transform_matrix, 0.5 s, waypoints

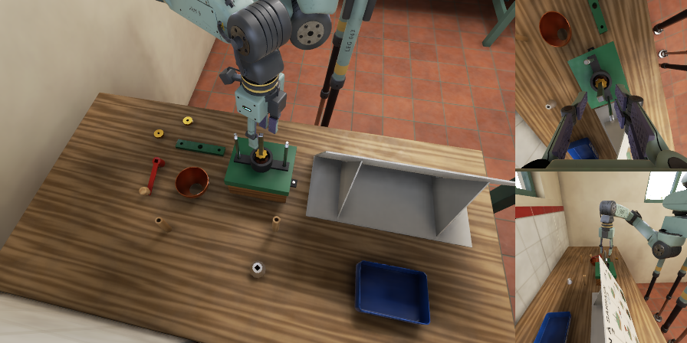R 580 -60 224, 0 0 -100, -92 40 0, 46. Base. Camera 932 11 725, -45 -11 -89, -19 98 -2
matrix: -0.397 -0.918 0.002 0.580 -0.918 0.397 -0.002 -0.060 0.000 -0.003 -1.000 0.224; gripper: 0.046
base: 0.000 0.000 0.000

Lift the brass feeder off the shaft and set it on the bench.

matrix: -0.397 -0.918 0.001 0.581 -0.918 0.397 0.000 -0.060 -0.001 -0.001 -1.000 0.142
